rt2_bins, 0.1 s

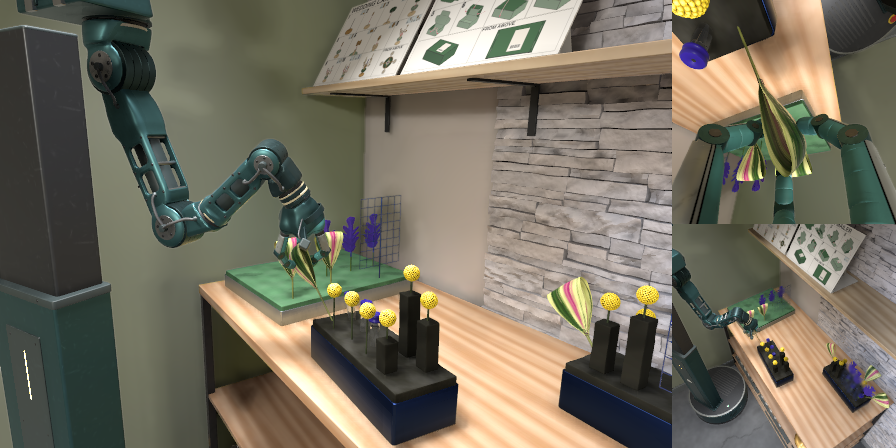R 231 -349 205, 37 26 -89, -17 96 21, 28, tips 0 -22 151, 21 12 151, -19 11 150. Base. Camera -569 -897 489, 85 49 -21, 50 -87 1

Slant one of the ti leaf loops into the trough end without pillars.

0 127 126 122 122 129 127 233 128 128 128 128 128 128 128 128 128 128 128 128
